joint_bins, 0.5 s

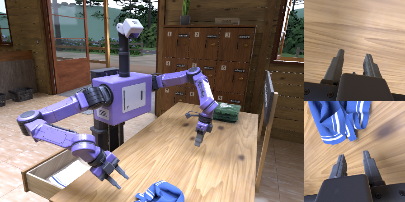R joints 124 112 52 118 -55 -75 38, 423 -396 879, 38 48 -79, -12 -82 -55, 34. L joints 109 21 62 84 -34 -90 90, 517 74 890, -15 -3 -99, 20 -98 0, 40. Torso joints 694. Base. Camera 935 -878 1414, -58 76 -29, 79 62 2

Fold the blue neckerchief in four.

148 121 82 83 204 139 80 87 128 128 128 128 128 128 128 108 128 128 128 128
